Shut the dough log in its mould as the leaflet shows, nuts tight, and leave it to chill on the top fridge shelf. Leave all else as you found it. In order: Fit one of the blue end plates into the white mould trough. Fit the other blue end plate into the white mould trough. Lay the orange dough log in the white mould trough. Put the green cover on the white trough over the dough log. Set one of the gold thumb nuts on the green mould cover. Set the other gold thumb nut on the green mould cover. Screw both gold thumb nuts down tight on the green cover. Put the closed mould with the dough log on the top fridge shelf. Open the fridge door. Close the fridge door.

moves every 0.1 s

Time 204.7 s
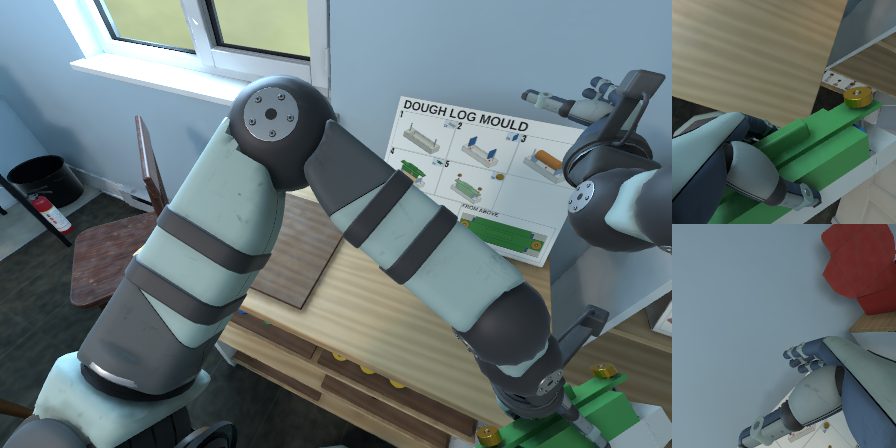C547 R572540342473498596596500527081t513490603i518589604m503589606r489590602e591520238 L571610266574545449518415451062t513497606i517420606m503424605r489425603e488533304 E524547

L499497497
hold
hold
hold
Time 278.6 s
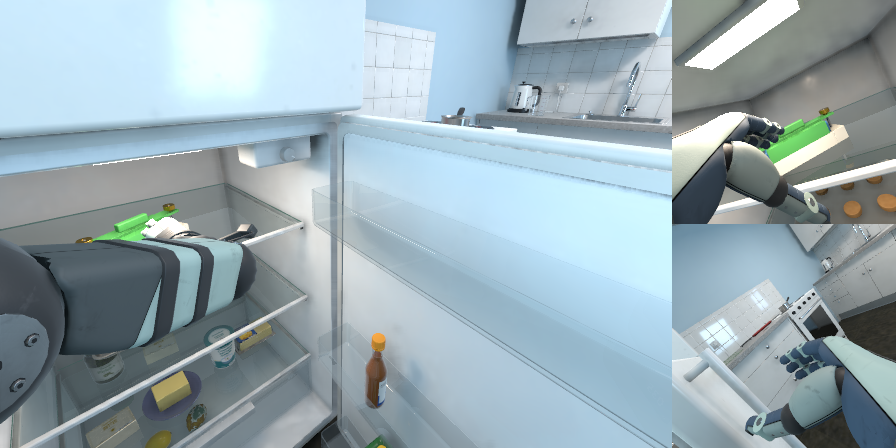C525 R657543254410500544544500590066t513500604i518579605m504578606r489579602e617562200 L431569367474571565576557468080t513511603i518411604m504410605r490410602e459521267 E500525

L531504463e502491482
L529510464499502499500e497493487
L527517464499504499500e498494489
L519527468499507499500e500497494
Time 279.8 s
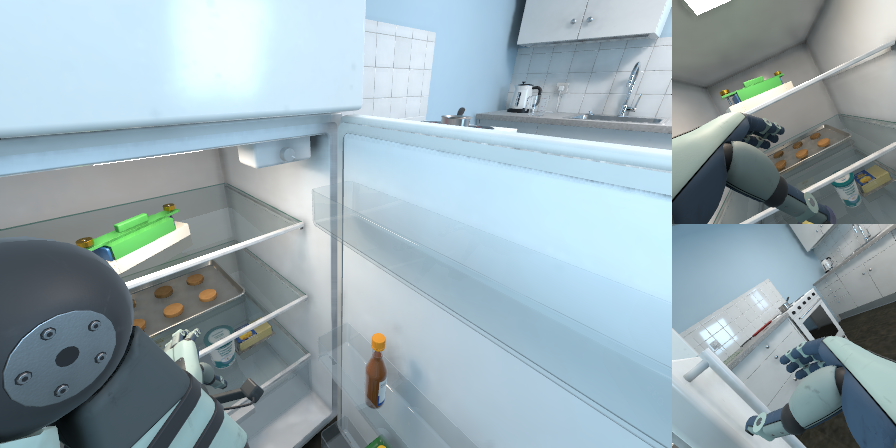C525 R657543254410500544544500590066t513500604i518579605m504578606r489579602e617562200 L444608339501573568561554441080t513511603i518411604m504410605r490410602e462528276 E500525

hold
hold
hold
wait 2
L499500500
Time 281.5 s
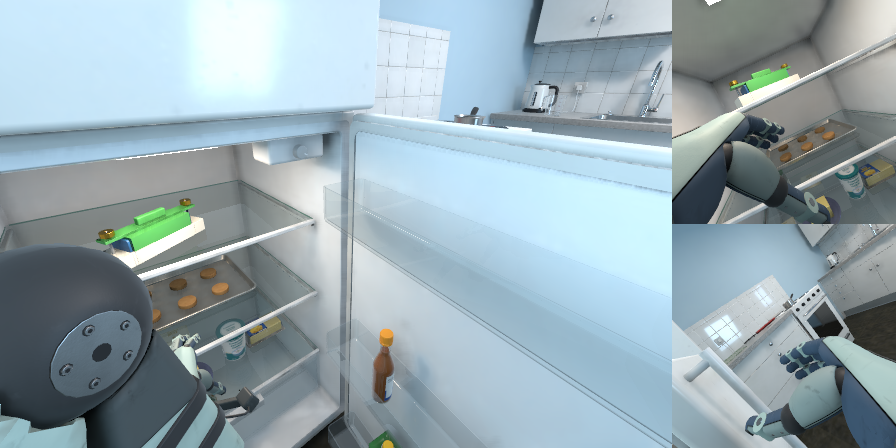C525 R657543253410500544544500590066t513500604i518579605m504578606r489579602e618562199 L444610339502573568560554441080t513511603i518411604m504410605r490410602e462529275 E500525

B462482553
B457479561
B452477568
B448475573
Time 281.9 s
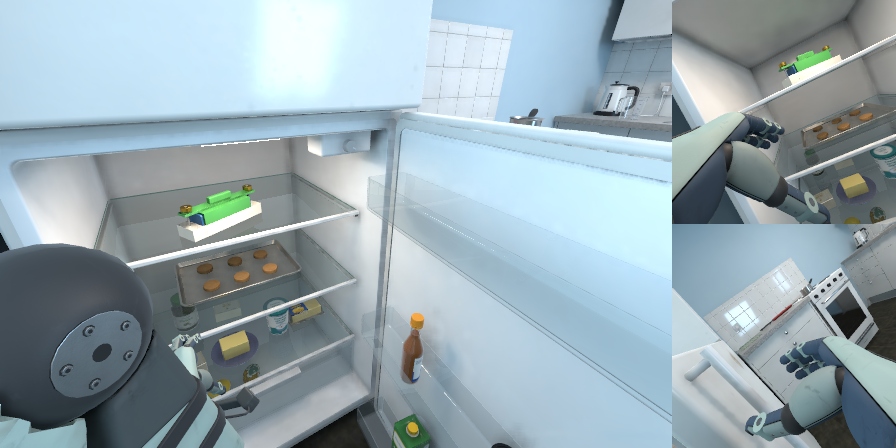C525 R657543253410500544544500590066t513500604i518579605m504578606r489579602e617562200 L444610339502573568560554441080t513511603i518411604m504410605r490410602e462529278 E500525

B445473577
B445473579
B445473578
B448474574
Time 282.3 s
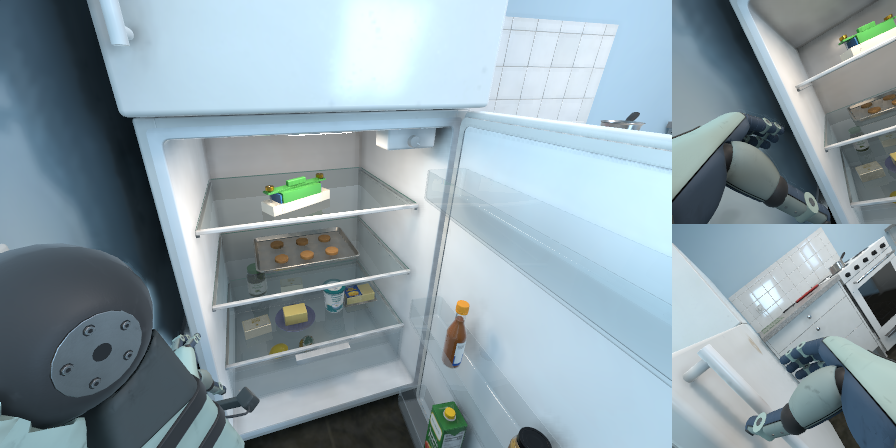C525 R657543254410500544544500590066t513500604i518579605m504578606r489579602e617562200 L444610339502573568560554441080t513511603i518411604m504410605r490410602e462530278 E500525

B451476571
B455479564
B461482554
B468485545
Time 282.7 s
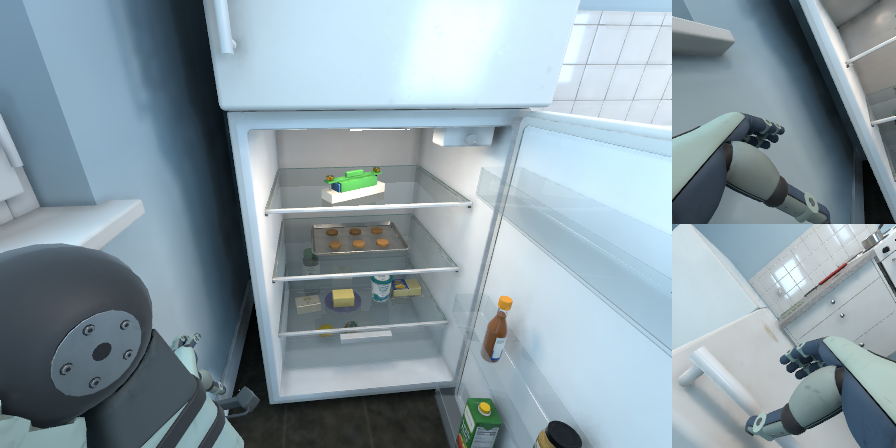C525 R657543254410500544544500590066t513500604i518579605m504578606r489579602e617562200 L444610339502573568560554441080t513511603i518411604m504410605r490410602e462530279 E500525

B476489535
B484493523
B492497511
hold
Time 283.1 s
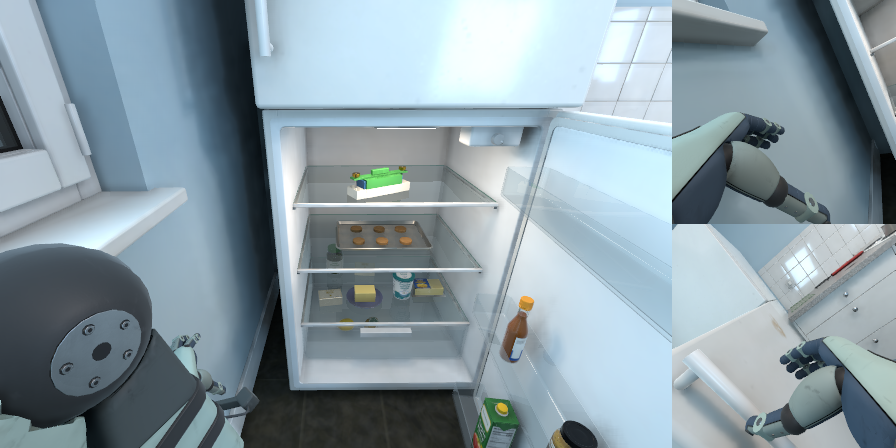C525 R657543254410500544544500590066t513500604i518579605m504578606r489579602e616562200 L444609339502573568560554441080t513511603i518411604m504410605r490410602e462530279 E500525

hold
hold
hold
hold
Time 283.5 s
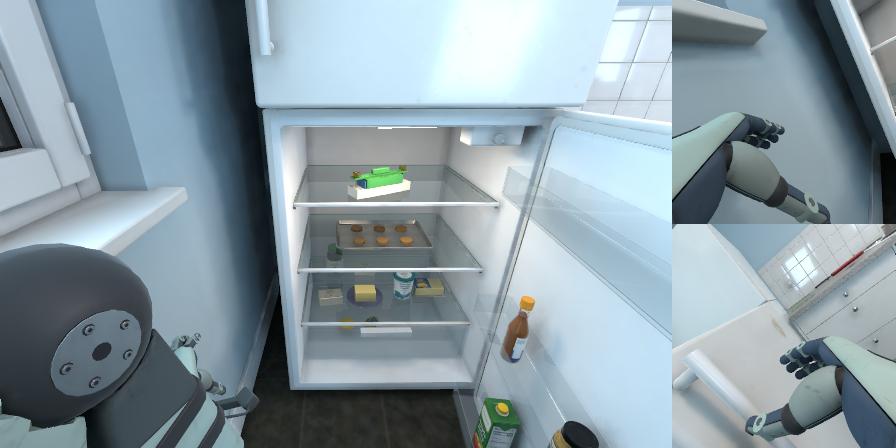C525 R657543254410500544544500590066t513500604i518579605m504578606r489579602e617562200 L444610339502573568560554441080t513511603i518411604m504410605r490410602e462530278 E500525

hold
hold
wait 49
R498499499t500501500 L499501499
R492497501500496500500t500504500i500496500m500497500r500496500 L500510498499500499500
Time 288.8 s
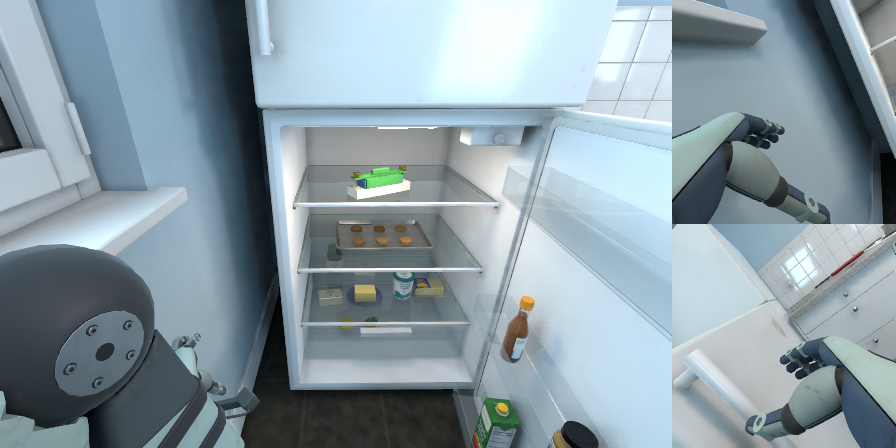C525 R656543254410500544544500590065t513501604i518579605m504578606r489579602e617562200 L444610339502573568560554441080t513511603i518411604m504410605r490410602e462530278 E500525

R483494503500492500500t500506500i500495500m500495500r500495500 L501521496497500497500
R473492507500487499500t500506500i500495500r500495500 L502534495496500495500
R467491508500485499500i500495500m500495500r500495500 L503543493495500494500
R470493508500489500500t500505500i500497500m500499499r500497500 L504548493494501494500
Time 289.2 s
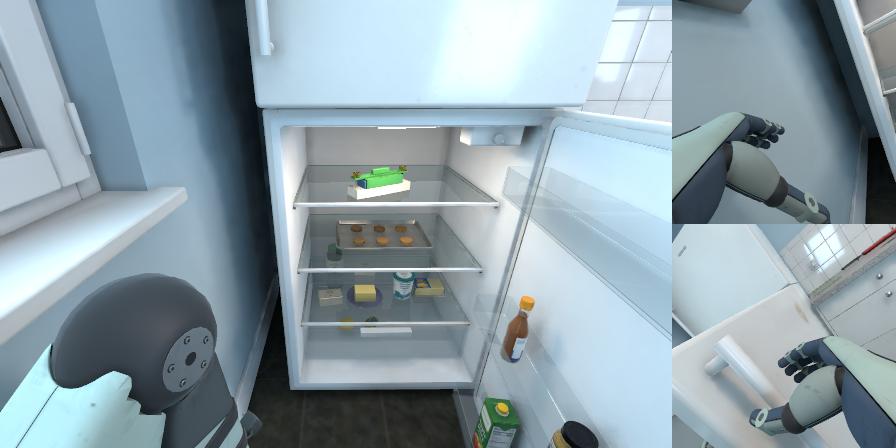C525 R645540256403501526526500597053t513507604i518572605m504572606r489572602e616561199 L445626337508577563564545437080t513511603i518411604m504410605r490410602e467540286 E500525

R474496505500495500500t501516499i500491500m500495499 L503549492494500494500
R476498504t500502500i500499500m500499500 L503549492494500494500
R478499504t500496500 L503548492494500494500
R482500503 L503549492494500493500e494537518
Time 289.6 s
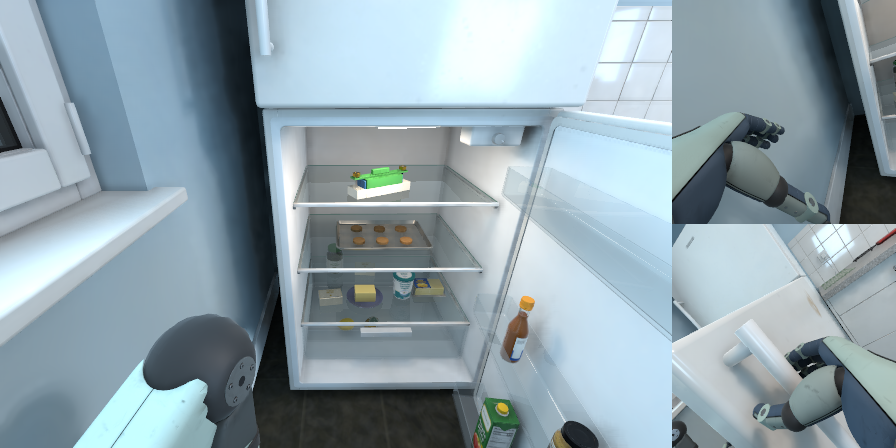C525 R635540259403501524524500597047t513511604i518570605m504571605r489572602e614565193 L447647333515582556567533434080t513511603i518411604m504410605r490410602e470557295 E500525

R487500502 L504548492494501493500
R492499501 L503549492493501494500e482535514
L503547493494500494500e477532513
L502538494495500495500e480525509
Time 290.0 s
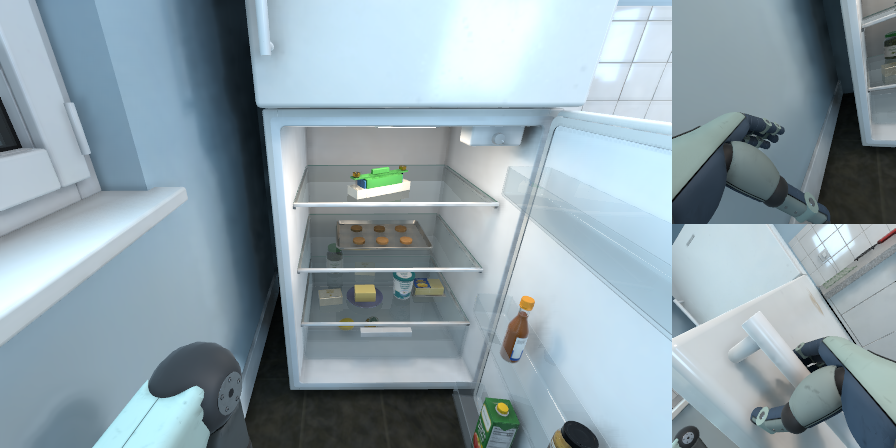C525 R633540259403501524524500597050t513508604i518570605m504571605r489572602e614568191 L449668330523585548569521431080t513511603i518411604m504410605r490410602e463573301 E500525

L502526495496500496500
L501513497
hold
hold
L499500499
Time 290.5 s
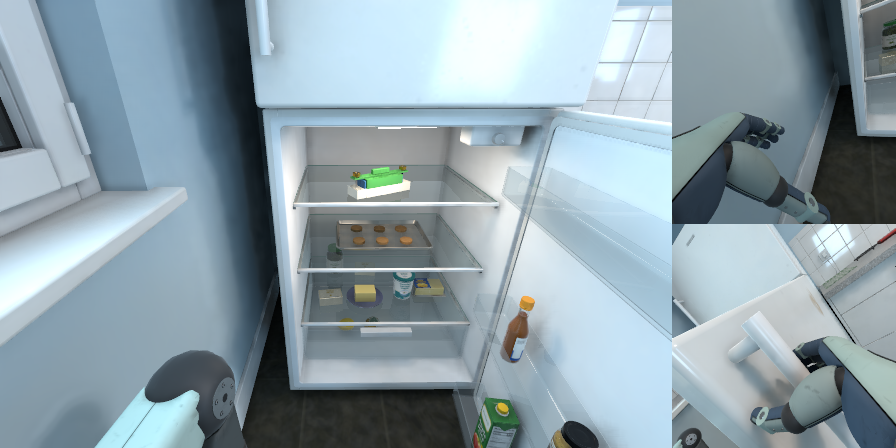C525 R633540259403501524524500597050t513508604i518570605m504571605r489572602e614567191 L449673329525585546570517431080t513511603i518411604m504410605r490410602e460577303 E500525

hold
hold
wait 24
R500499501500499500500t500502500i500499500m500499500r500499500
R500499504501498500500t500505500i500495500m500495500r500495500
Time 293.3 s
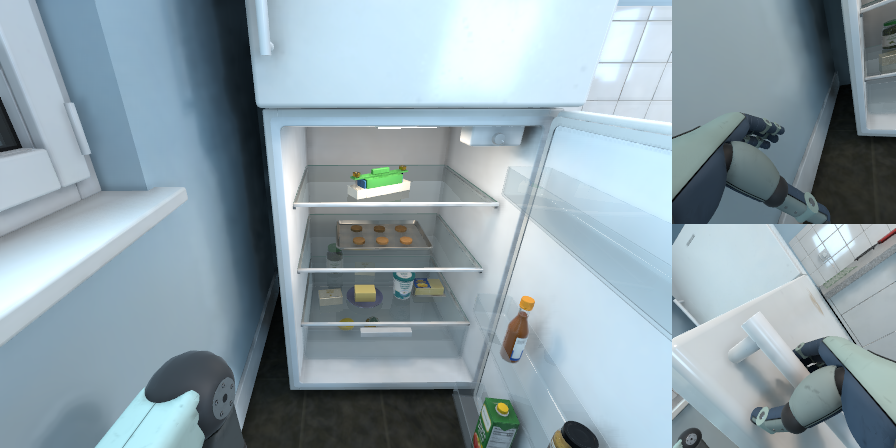C525 R633540260403501524524500597049t513508604i518570605m504571605r489571602e614567192 L449673329525585546570517431080t513511603i518411604m504410605r490410602e460577303 E500525

R500499506t500505500
R500499505t500505500i500495500m500495500r500495500
R500499502t500504500i500495500m500495500r500495500
Rt500504500i500495500m500495500r500495500
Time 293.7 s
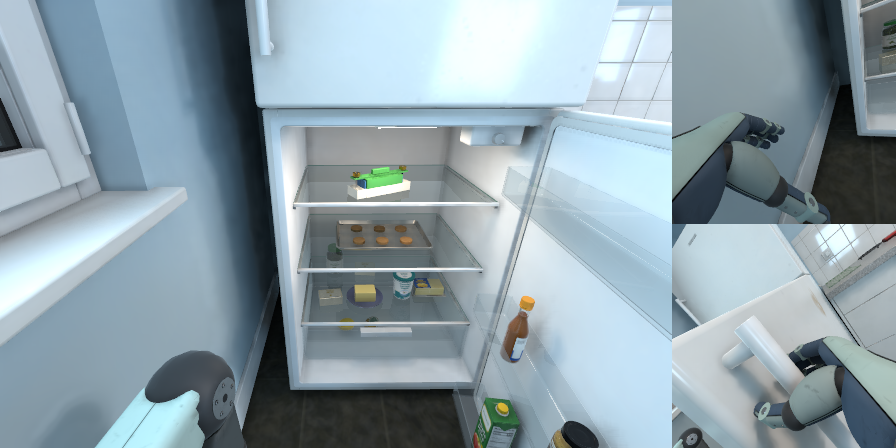C525 R633540262403500522522500597039t513514604i518565605m504565605r489566602e615567194 L449674329525585546570517431080t513511603i518411604m504410605r490410602e460577303 E500525

Rt500504500i500495500m500495500r500495500
Rt500504500i500495500m500495500r500495500
Rt500504500i500495500m500495500r500495500
Rt499504500i500495500m500495500r500495500
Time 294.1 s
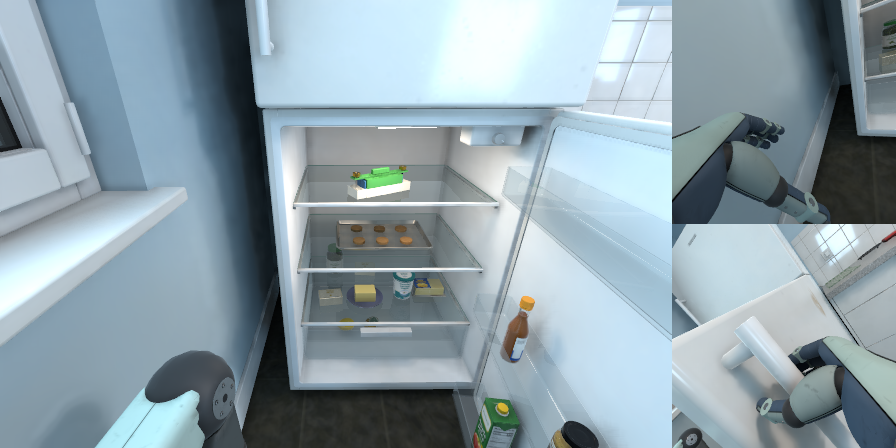C525 R633540262403500522522500597026t513519604i518557605m504558605r490559602e615567194 L449673329525585546570517431080t513511603i518411604m504410605r490410602e460577303 E500525

R496499499t499504500i500495500m500495500r500495500
R492499498t500504500i500495500m500495500r500495500
R488499497500499499500t500504500i500494500m500495500r500495500
R484499497500498499500t500504500i500494500m500495500r500495500
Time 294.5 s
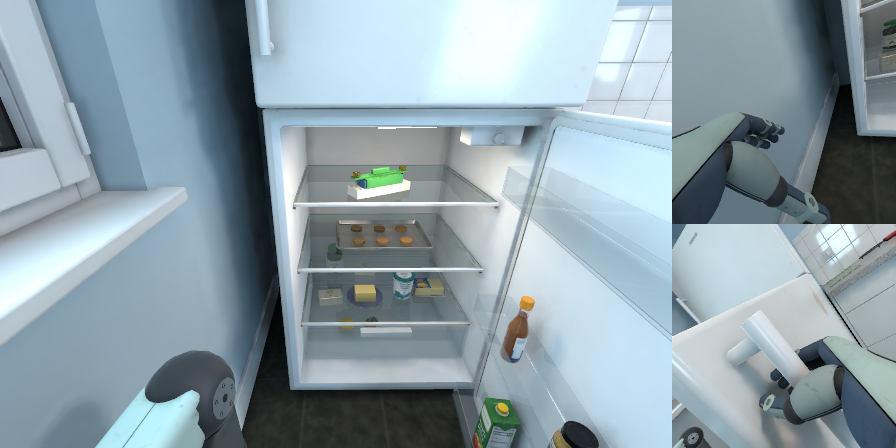C525 R631540261402501522522499598015t513523605i518551606m504552606r490552602e615569192 L449673329525585546570517431080t513511603i518411604m504410605r490410602e460577303 E500525

R480499498500496500500t500505500i500494500m500495500r500495500
R474499499500493500500t500504500i500499500m500494500r500495500
R466498500500489500500t500505500m500494500r500495500
R458498501500485500500t500505500m500495499r500495500
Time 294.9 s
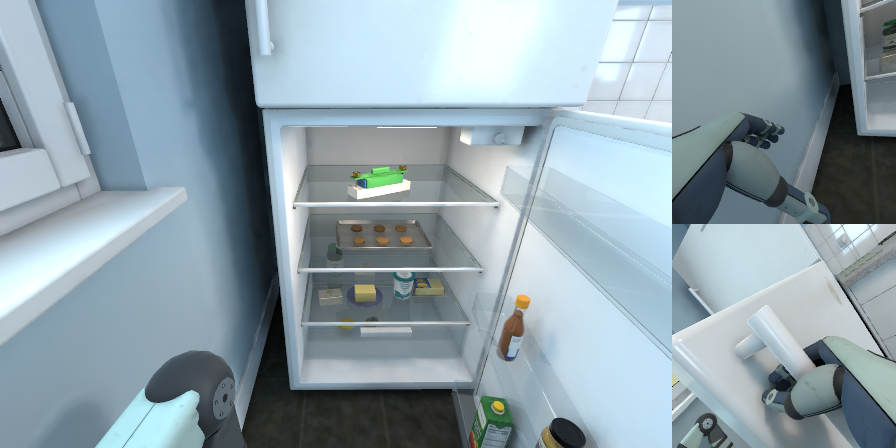C525 R620540261401501512512500599005t513529605i518548606m504545606r489546602e615574191 L449673329525585546570517431080t513511603i518411604m504410605r490410602e460577303 E500525

R452498503500484500500t500505500r500496500
R449499505500484500500t500505500
R449499507500485500500t500505500
R450499509500486500500t500506498i500495499m500498500e513534535
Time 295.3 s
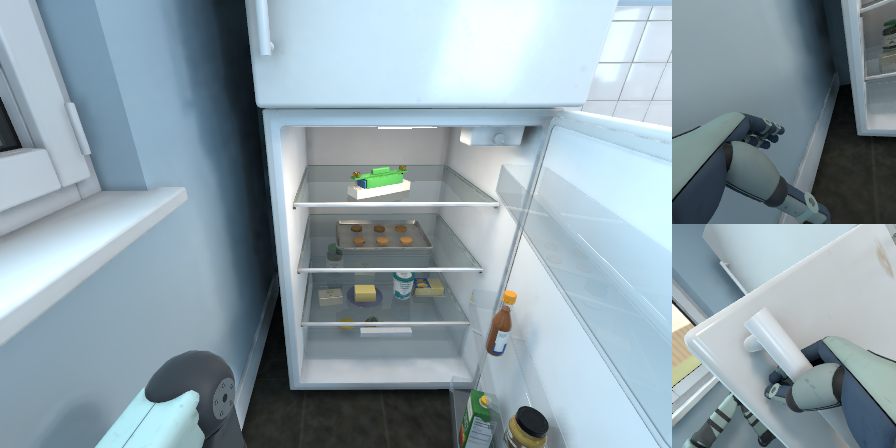C525 R600540263401500488488500599000t513534605i518548606m504542605r489542602e621588202 L449673329525585546570517431080t513511603i518411604m504410605r490410602e460577303 E500525

R449498511500488500500t501514494i499490496m500495498e508530531
R448498512500489500500t502520490i499486495m500493497r500496500
R448498515500490500500t502518491
R448498518500492501500
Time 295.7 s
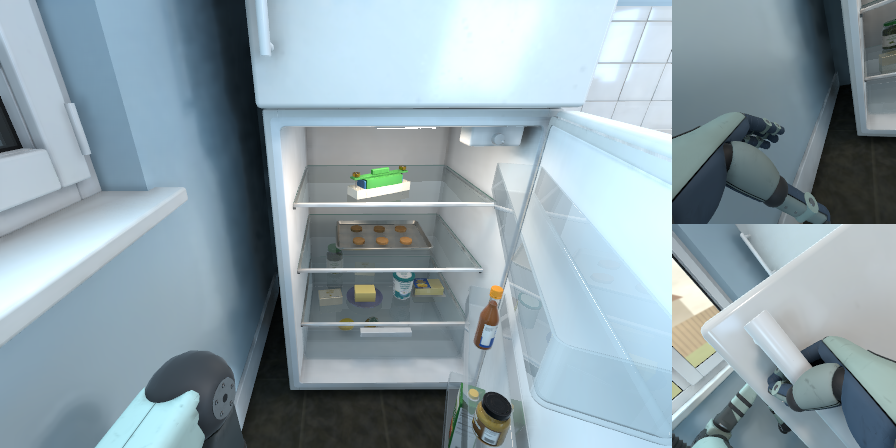C525 R578539268404501472472500596000t512539603i518544605m503540604r489540603e624598215 L449673329525585546570517431080t513511603i518411604m504410605r490410602e460577303 E500525

R449498521500493501500
R450498523500494501500
R452498525499496501500
R454498527499497501500t502512495i499493496m501497498
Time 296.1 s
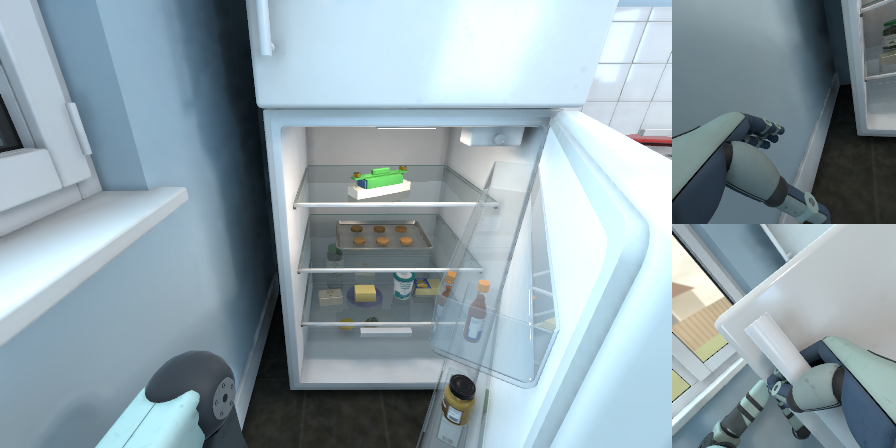C525 R556539276407500464464500593000t512538603i518543605m503540604r489538602e626594224 L450673329525585546570517431080t513511603i518411604m504410605r490410602e460577303 E500525

R455498529t501503499i500498499m501500500
R456498531t500499500i500501500m500501500
R457499533500502501500
R458499534500503502500
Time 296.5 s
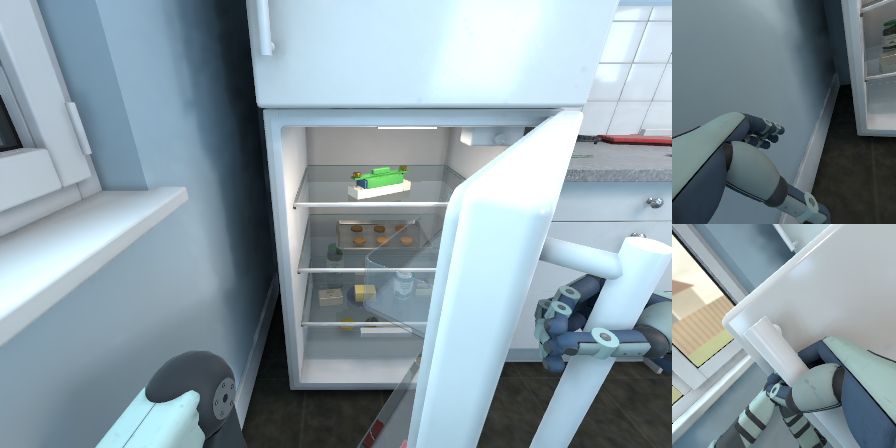C525 R536538287407500463463500593000t512535604i518544605m504541604r489538602e627580235 L450674329525585546570517431080t513511603i518411604m504410605r490410602e460577303 E500525

R459500535500504502500t500503499i500499500
R460501537500506501500
R462502539499507501500t500504499m500499500
R462504540499508501500
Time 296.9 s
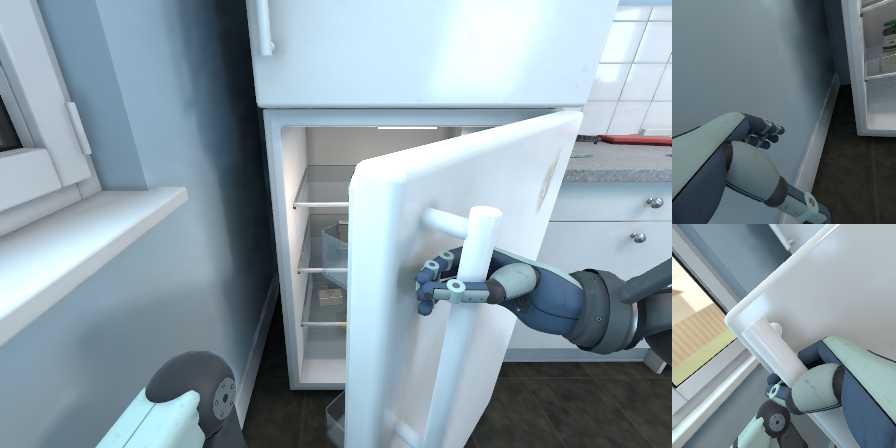C525 R518539302405499470470500595000t513535604i518544605m503541604r489538602e622565249 L450673329525585546570517431080t513511603i518411604m504410605r490410602e461577303 E500525

R464507540500509501500
R465508541500511501500i499498499
R466509541500512501500
R467511540500512501500 L500499499
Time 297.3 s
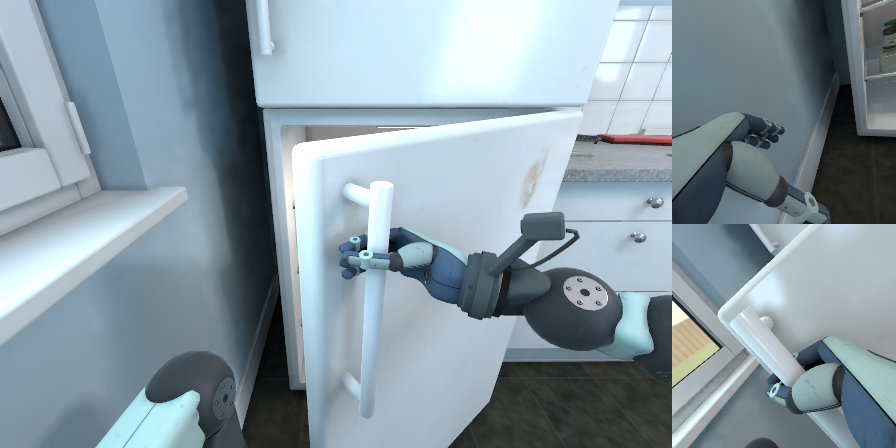C525 R503542319401498484484500599000t513535604i518544605m503540605r489538602e612554264 L450674329525585546570517431080t513511603i518411604m504410605r490410602e461577302 E500525

R468512540500512500500i500499500
R469512541500513500500
R471513541500515501500t501512496i500494498m500498499
R472513541500516501500t502519492i499489495m500495497
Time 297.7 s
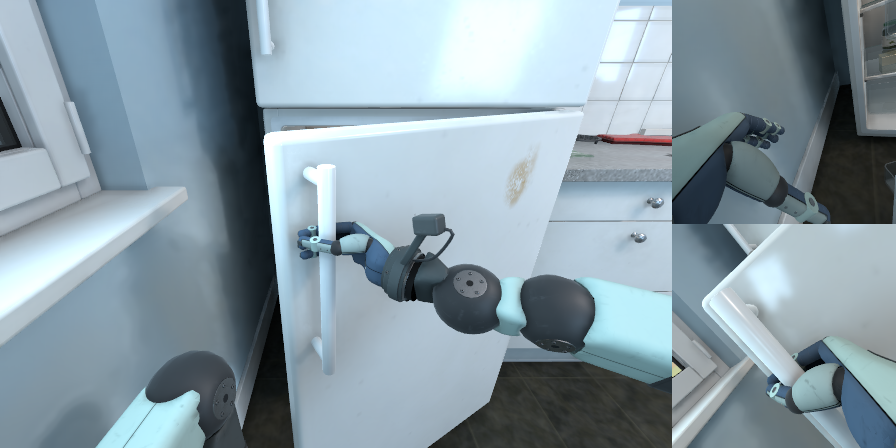C525 R490547337400497503503500600000t513536603i518544605m503540605r489538602e598548278 L450673329525585546570517431080t513511603i518411604m504410605r490410602e461577302 E500525

R474513542500516500500e459497529
R475513544500517500500i499489495e457501528
R477512545500518501500
R479511545500519501500
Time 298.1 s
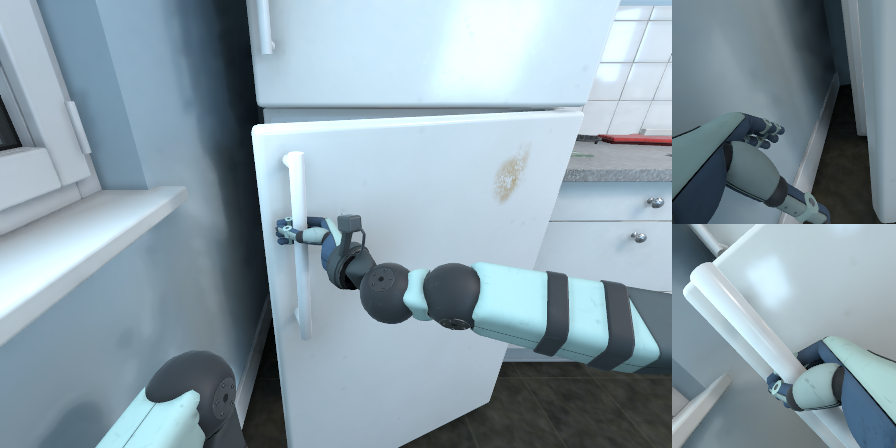C525 R480552354403497524524500597000t512539603i519544605m503539604r489538602e579547289 L450673329525585546570517431080t513511603i518411604m504410605r490410602e461577302 E500525

R481511545500519501500i498489495
R484509544500519500500
R486506540500518500500
R489504535500516501500i497488495m501497499
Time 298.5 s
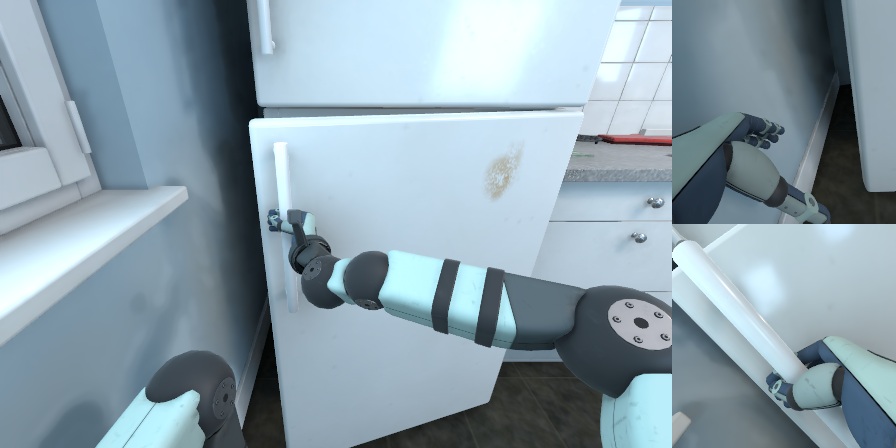C525 R471556377415497552552499585000t513540602i519544605m503538603r489538602e558550295 L450673329525585546570517431080t513511603i518411604m504410605r490410602e461577302 E500525

R493503527500513501500
R496502518500509500500t503514494i498487494
R499500509500505500500
hold
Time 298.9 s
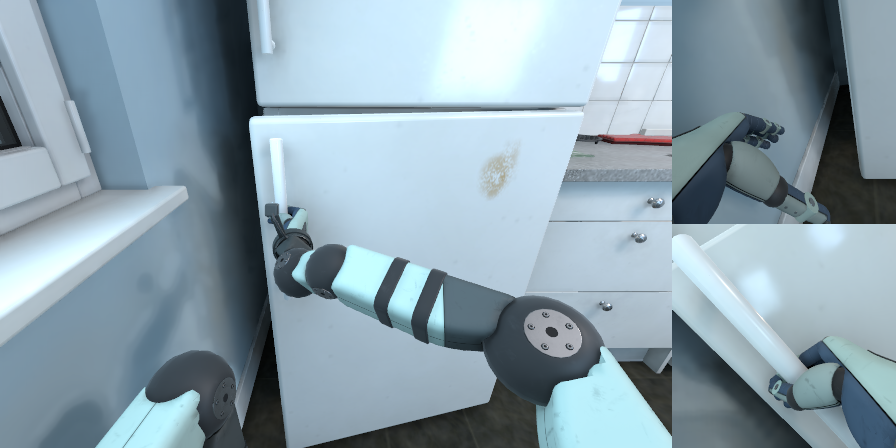C525 R469557386423496564564499577000t512539603i514545605m503538604r489538602e546554297 L450673328525585546570517431080t513511603i518411604m504410605r490410602e461577302 E500525

hold
Rm501497498
hold
Ri502485493
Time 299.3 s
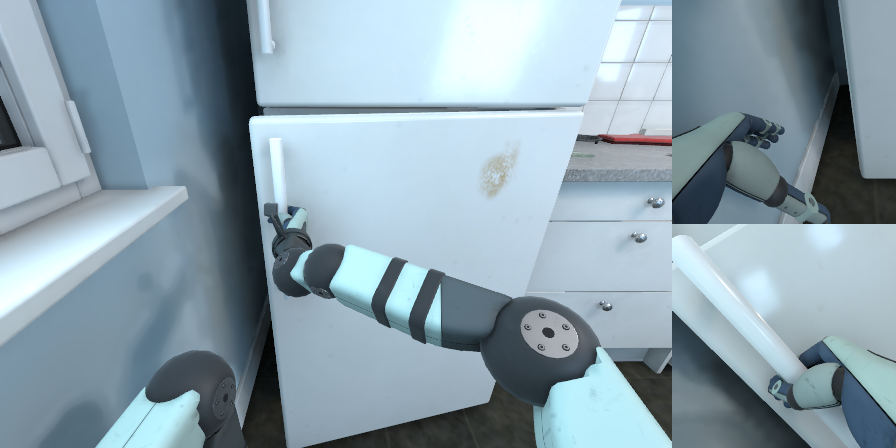C525 R469557386423496564564499577000t512539603i514545605m503538604r489538602e545554297 L450673328525585546570517431080t513511603i518411604m504410605r490410602e461577302 E500525

hold
R501499499t502516493i500486494
Ri495490495 B502500500
Rt501515492i494492496 B503501500
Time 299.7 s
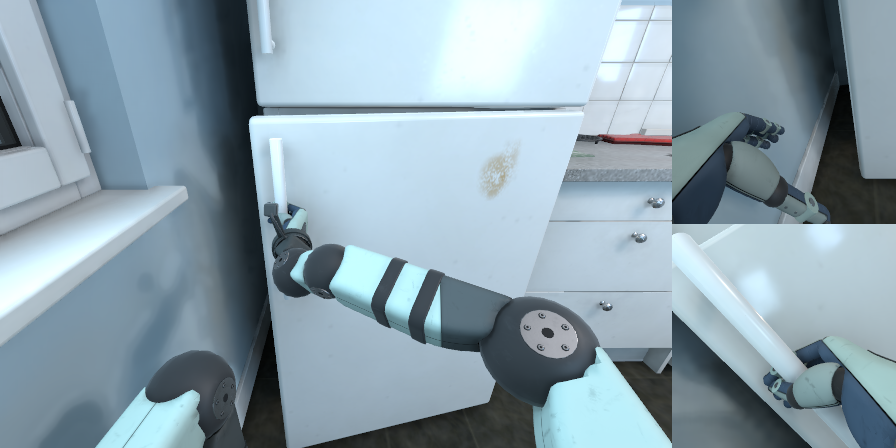C525 R469557386423496564564500577000t513541603i521541604m504538604r489538602e545554297 L450673329525585546570517431080t513511603i518411604m504410605r490410602e461577302 E500525

Rt502515493 B505501500
Rt503514493i499488494 B506501500
B507501500
B508501500
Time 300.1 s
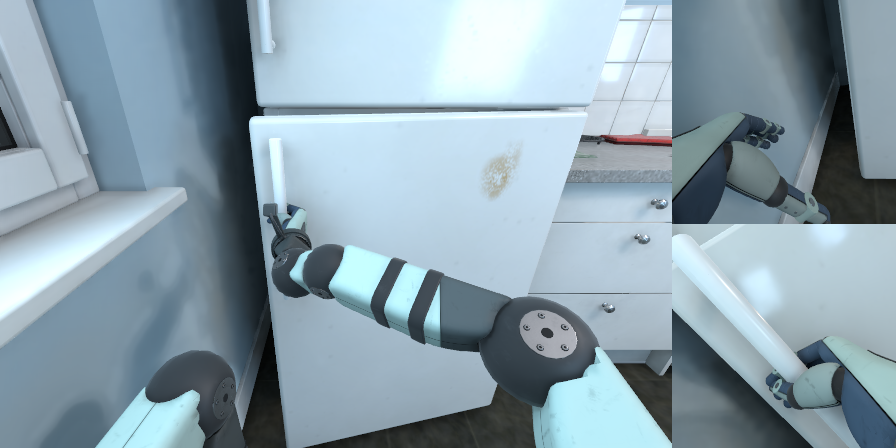C525 R468557386423496564564500577000t513541602i520541604m504538604r489538602e545554297 L450673329525585546570517431080t513511603i518411604m504410605r490410602e461577302 E500525

Ri496490496 B509502500
Ri496491496 B509502499
Rt503513494 B510502499
B511502500
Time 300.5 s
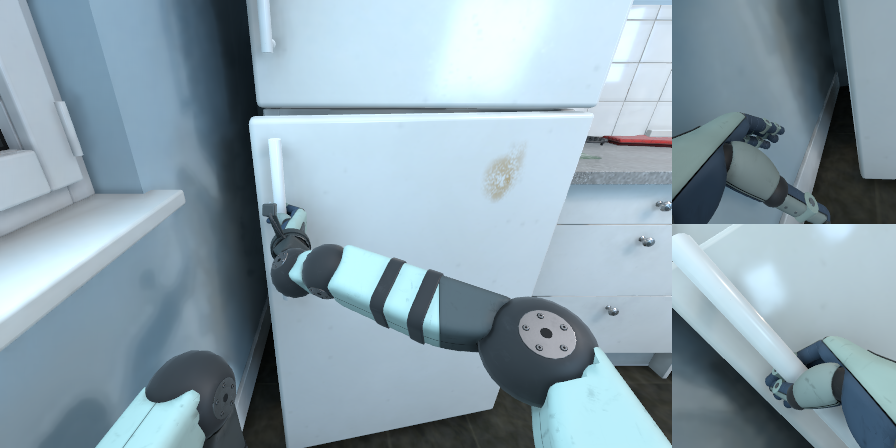C525 R468557386423496564564500577000t513541602i520541604m504538604r489538602e545554297 L450673329525585546570517431080t513511603i518411604m504410605r490410602e461577302 E500525

B511502500
Rt503514493 B510501500
B509501500
B509502500
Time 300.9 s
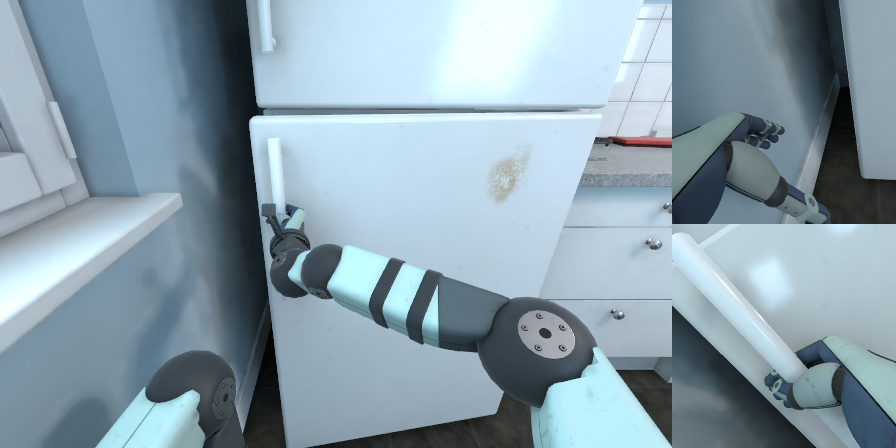C525 R468557386423496564564500577000t513541602i521540604m504538603r489538602e545554297 L450673329525585546570517431080t513511603i518411604m504410605r490410602e461577302 E500525

Rt504514493 B509502499
Ri496491495 B508501499
B507501500
B506501500
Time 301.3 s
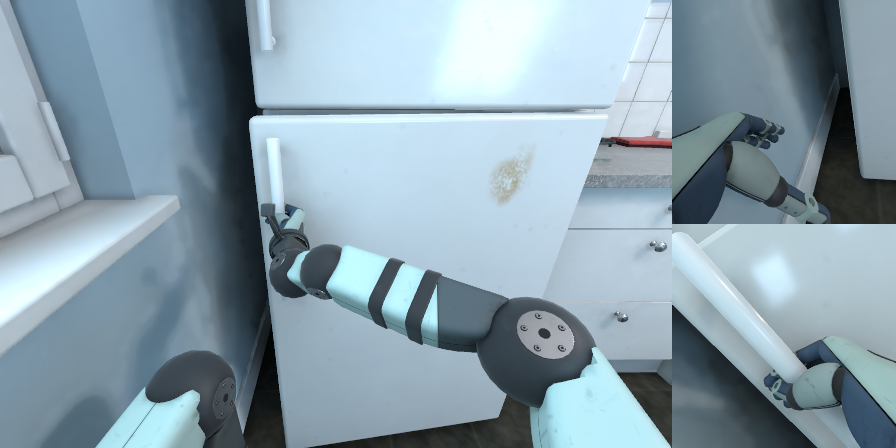C525 R468557385423496564564500577000t513541602i521539603m504537603r489538602e545554297 L450673328525585546570517431080t513511603i518411604m504410605r490410602e461577302 E500525

Rt504515493 B505501500
B503501500
Ri495492496
B501500500
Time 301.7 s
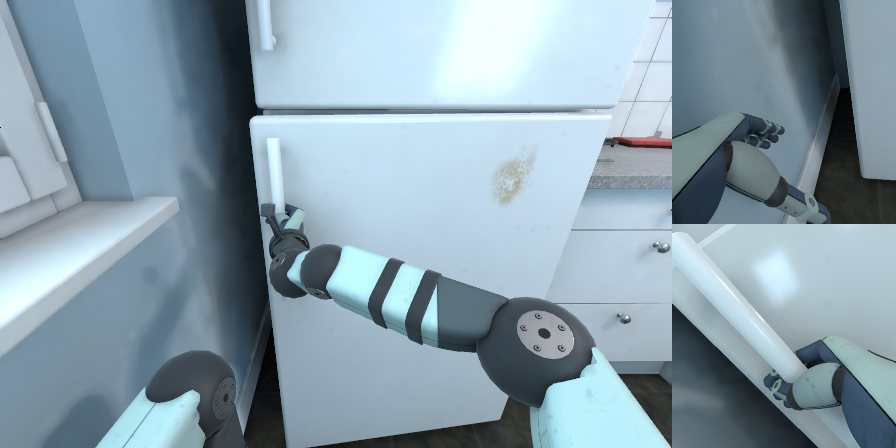C525 R468557385423496564564500577000t514541602i521539603m504537603r489538602e545554297 L450673328525585546570517431080t513511603i518411604m504410605r490410602e462577302 E500525

Rt505515493
R507499501 B503500500
B504501499
B506501499
